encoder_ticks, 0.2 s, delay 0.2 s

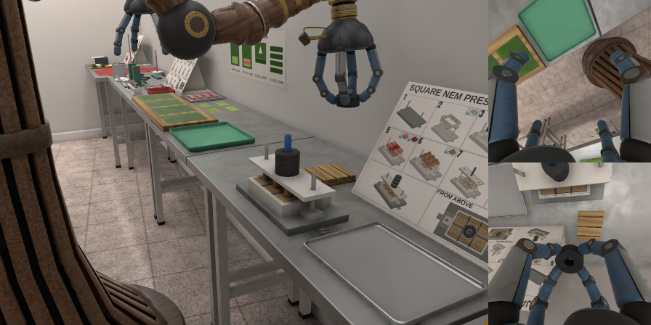R joints 54 17 -46 100 4 -111 -35, 594 -438 232, -2 -15 -99, 89 44 -8, 49, tips 0 -35 178, 35 0 178, -1 34 178, -34 0 177. L joints 80 53 -111 136 50 -104 148, 424 251 326, 0 0 -100, 0 -100 0, 195, tips 0 110 179, 110 0 179, 0 -110 179, -110 0 179. Torso joints 591. Base. Camera -235 -1057 424, 59 73 -34, 77 -63 -2
2661,2243,1530,3182,2090,783,1654,49,0,-35,178,35,0,178,-1,34,178,-34,0,177,2964,2651,786,3596,2618,870,3729,195,0,110,179,110,0,179,0,-110,179,-110,0,179,591,0,0,2048

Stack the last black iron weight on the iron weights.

2775,2058,1537,3343,1946,770,1475,34,0,-21,172,16,0,169,1,15,168,-17,0,169,2963,2651,786,3595,2618,870,3728,195,0,110,179,110,0,179,0,-110,179,-110,0,179,592,0,0,2048
